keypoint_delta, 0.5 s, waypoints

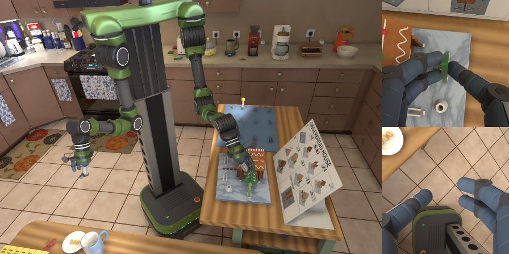R -566 782 795, -45 89 4, -62 -34 70, 29, tips 0 -24 146, 12 22 147, -12 23 147. L 215 774 760, 52 85 -2, -13 6 -99, 3, tips 0 10 146, 12 -10 146, -12 -10 147. Base. Camera 942, -3 57 82, 100 6 0

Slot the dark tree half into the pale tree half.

R500500500503501497498498504t500500500i500500500m500500500 L500530500500500505499500496t500493497i500506498m500507498 B500500500
